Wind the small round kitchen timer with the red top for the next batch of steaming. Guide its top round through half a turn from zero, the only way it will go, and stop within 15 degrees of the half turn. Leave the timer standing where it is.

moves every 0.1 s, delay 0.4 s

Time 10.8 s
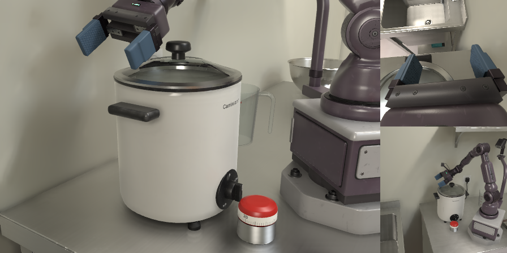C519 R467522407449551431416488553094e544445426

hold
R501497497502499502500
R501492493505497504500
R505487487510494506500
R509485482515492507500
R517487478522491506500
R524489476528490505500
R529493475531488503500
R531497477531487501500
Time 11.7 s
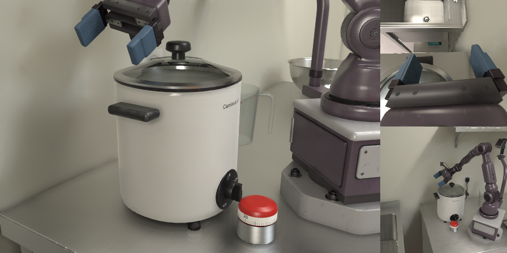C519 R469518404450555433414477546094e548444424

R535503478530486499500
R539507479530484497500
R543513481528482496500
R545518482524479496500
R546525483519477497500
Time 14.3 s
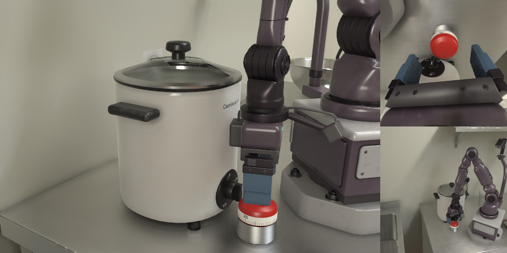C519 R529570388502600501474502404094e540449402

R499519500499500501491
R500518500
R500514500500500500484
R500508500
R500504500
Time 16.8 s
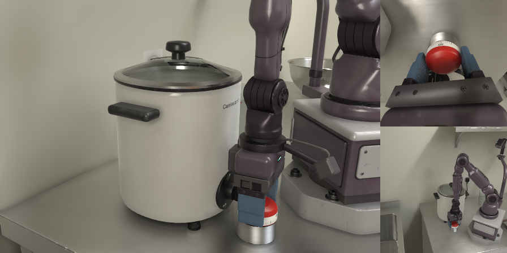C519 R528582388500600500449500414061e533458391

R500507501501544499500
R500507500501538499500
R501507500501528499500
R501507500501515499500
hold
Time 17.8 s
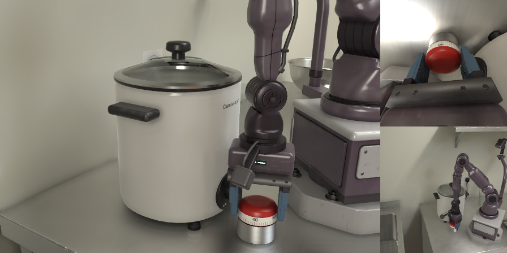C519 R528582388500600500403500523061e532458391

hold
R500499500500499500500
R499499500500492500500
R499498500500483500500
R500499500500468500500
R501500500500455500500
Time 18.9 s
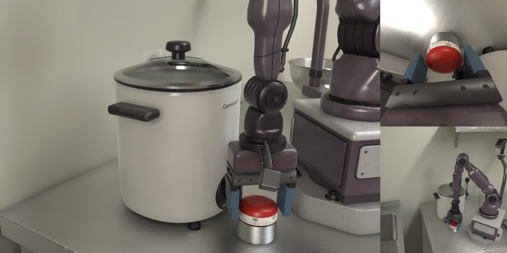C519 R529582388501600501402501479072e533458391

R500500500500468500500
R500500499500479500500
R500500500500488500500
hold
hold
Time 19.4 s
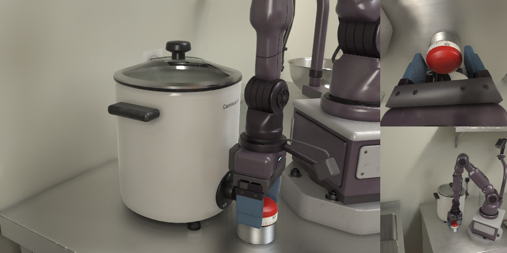C519 R529582388500600501458501409072e533458390

R500500500500500500479
hold
hold
hold
hold
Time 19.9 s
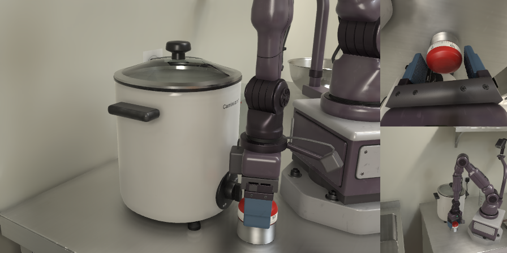C519 R529582388500600501479501402072e534458390

R500503500
R500505500
R500506500
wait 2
R500506500500507500500
R500506500500519500500
R500507500500532500500
R500507500500541500500
R500507500500546500500
R500507500500547500500
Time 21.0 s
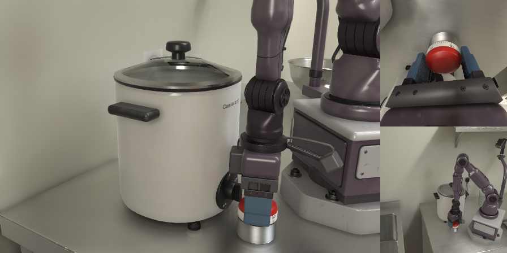C519 R529582388500600501476501403061e534458390

R500507500500547499500
R500507500500548499500
R500507500500547499500
R500507500500542499500
R500507500500534499500
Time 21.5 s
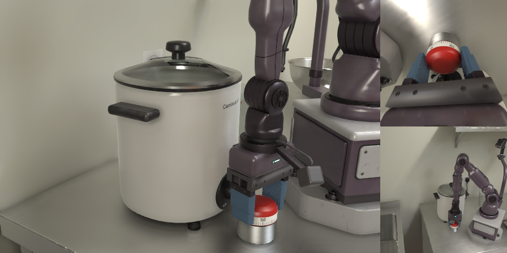C519 R529582388500600501418501443061e533458390

R500507500500521499500
hold
hold
R500504500500501499500
R500501500500501499511
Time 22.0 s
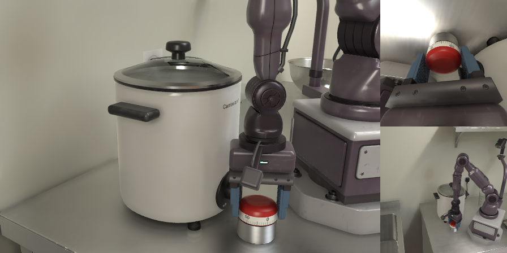C519 R528582388501600500401501516061e532458392

hold
hold
hold
R500498499
R500490498
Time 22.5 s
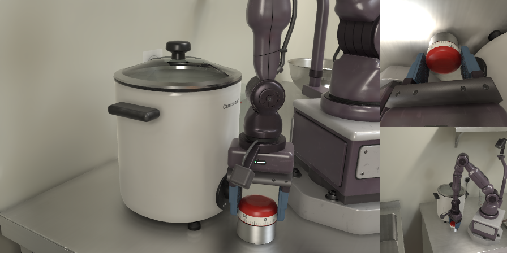C519 R528582388501600500403501523071e532458392

R500480496
R499470488499500501500
R498465480498500502523
R497468476495500504500
R496474474492500506500
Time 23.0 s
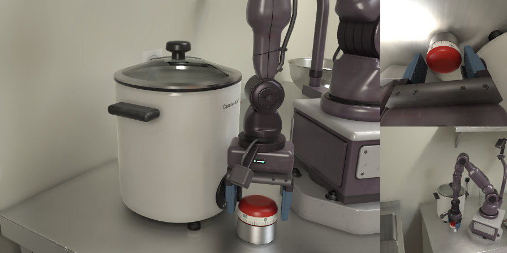C519 R528580388502600500403502524072e534457392

R496478473490500508500
R495481472490500509500
R494483470491500509500
R494484469492500507500
R495487472494500505500
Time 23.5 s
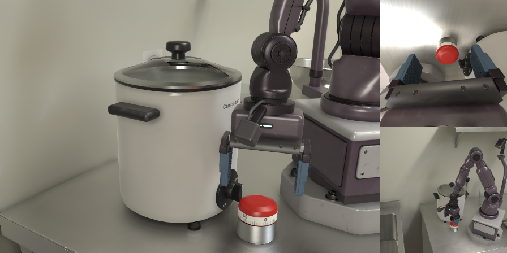C519 R527564378496600493403498524094e553446394

R495491478496500503500
R497495487
hold
hold
hold
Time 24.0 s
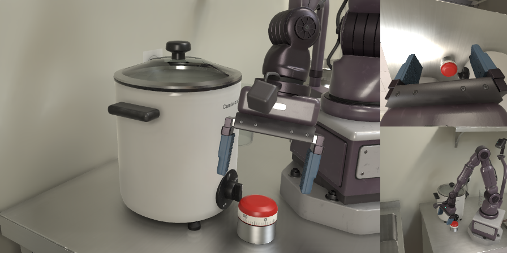C519 R524556363482596478404488525094e560443397

hold
hold
hold
hold
hold
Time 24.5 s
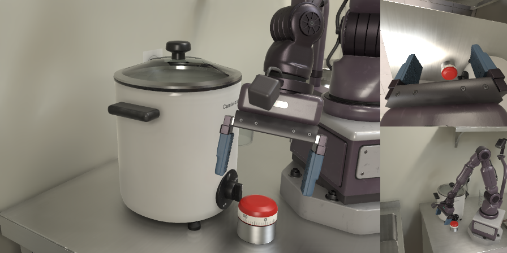C519 R524554359481595476404487525094e561443396

hold
hold
hold
hold
hold
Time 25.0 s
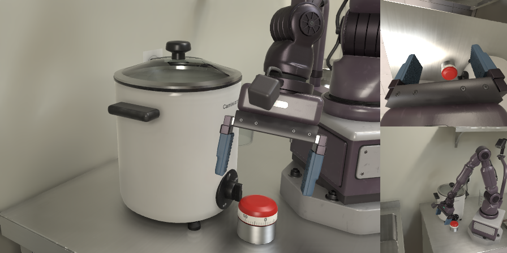C519 R524554359481595476404487525094e561443396

done
